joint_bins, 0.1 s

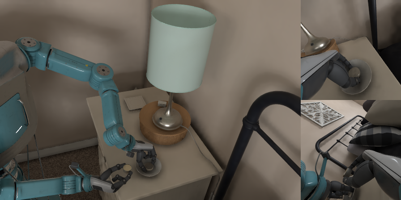R joints 37 -6 -54 52 -118 -35 -123, 594 110 865, 47 85 24, 88 -48 0, 17, tips 15 25 124, 15 68 125, 6 46 62. L joints 81 27 -96 77 -148 79 -44, 645 215 806, 33 -14 -93, -44 -90 -3, 19, tips 17 -22 124, 16 -69 125, 6 -45 63. Torso joints 266. Camera 871 -460 1702, -27 74 -61, 92 40 8

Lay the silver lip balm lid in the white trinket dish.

128 128 128 128 128 128 128 5 128 128 128 128 128 128 128 128 128 128 128 128 128 128 128 128 52 128 128 128 128 126 128 128 128 128 128
